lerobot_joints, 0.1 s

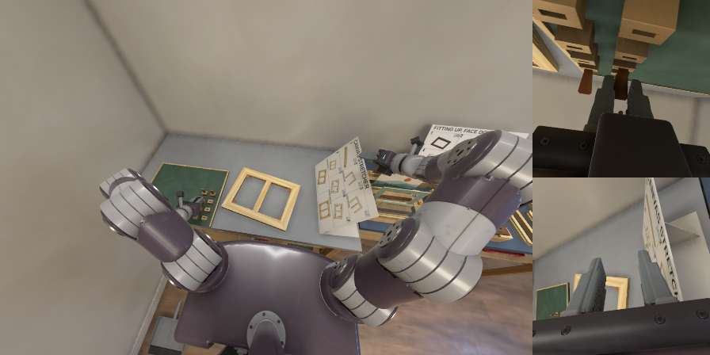R joints 34 17 30 96 -98 -46 -91, 525 -315 348, 69 39 -62, 4 -87 -50, 40. L joints 60 49 56 82 -55 -56 173, 371 417 61, 79 0 -61, 0 100 0, 19. Torso joints 880. Base. Camera 12 12 884, 55 8 -83, 15 -99 0
{"right_j1.pos": 34.4, "right_j2.pos": 16.6, "right_j3.pos": 29.9, "right_j4.pos": 95.9, "right_j5.pos": -98.1, "right_j6.pos": -45.5, "right_j7.pos": -90.7, "right_grip.pos": 42, "left_j1.pos": 59.7, "left_j2.pos": 49.1, "left_j3.pos": 56.1, "left_j4.pos": 82.1, "left_j5.pos": -55.2, "left_j6.pos": -56.3, "left_j7.pos": 172.7, "left_grip.pos": 20, "t1.pos": 879.7, "forward.pos": 0.0, "left.pos": 0.0, "turn_left.pos": 0.0}

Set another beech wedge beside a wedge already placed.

{"right_j1.pos": 34.5, "right_j2.pos": 16.6, "right_j3.pos": 29.9, "right_j4.pos": 95.9, "right_j5.pos": -98.1, "right_j6.pos": -45.6, "right_j7.pos": -90.7, "right_grip.pos": 42, "left_j1.pos": 59.7, "left_j2.pos": 47.8, "left_j3.pos": 56.1, "left_j4.pos": 83.2, "left_j5.pos": -55.3, "left_j6.pos": -56.2, "left_j7.pos": 172.9, "left_grip.pos": 0, "t1.pos": 879.7, "forward.pos": 0.0, "left.pos": 0.0, "turn_left.pos": 0.0}
